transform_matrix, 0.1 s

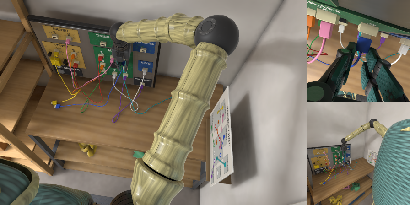R 801 -288 1043, 8 -3 -100, -33 -94 0, 21. Camera 34 -214 1954, 49 -17 -85, -21 -98 8
matrix: 0.940 -0.331 0.077 0.801 -0.330 -0.944 -0.030 -0.288 0.083 0.003 -0.997 1.043; gripper: 0.021

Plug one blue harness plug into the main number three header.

matrix: 0.941 -0.329 0.076 0.804 -0.327 -0.944 -0.028 -0.289 0.081 0.001 -0.997 1.042; gripper: 0.000
